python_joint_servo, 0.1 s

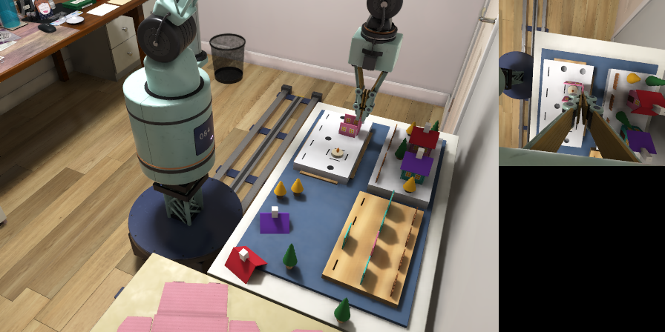R joints -8 27 122 0 30 -83, 639 87 916, 0 0 -100, 100 1 0, 1. Torso joints 51. Camera 808 -1013 1629, -33 68 -66, 90 44 0
arm.servo_j([-0.142, 0.475, 2.135, 0.001, 0.530, -1.442])
arm.gripper.move(0.001)
torso.move(0.051)

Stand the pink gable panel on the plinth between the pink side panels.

arm.servo_j([-0.141, 0.479, 2.138, 0.001, 0.523, -1.442])
arm.gripper.move(0.000)
